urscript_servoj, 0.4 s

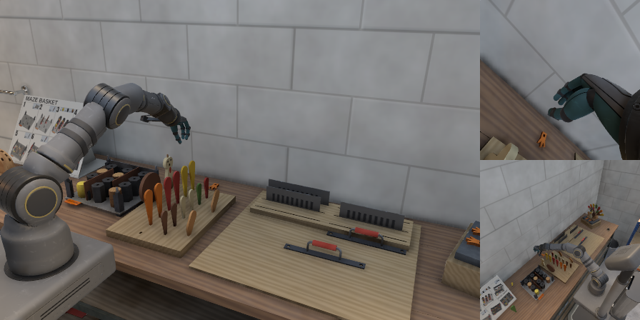R joints 12 51 31 64 -56 24 39, 721 63 193, 23 1 -97, 97 3 23, 17, tips 12 24 105, 17 54 105, 3 54 105. Torso joints 582. Base. Camera -409 -699 657, 84 39 -38, 43 -90 1
servoj([0.2154, 0.8966, 0.5460, 1.1193, -0.9790, 0.4265, 0.6727])
rq_move(201)
set_thumb([0.012, 0.024, 0.105])
set_index([0.017, 0.054, 0.105])
set_middle([0.003, 0.054, 0.105])
set_torso([0.582])
set_base([0.000, 0.000, 0.0000])

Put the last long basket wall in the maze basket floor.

servoj([0.3801, 1.1785, 0.7167, 0.8510, -0.9388, 0.4102, 0.3225])
set_base([0.000, 0.000, -0.0001])
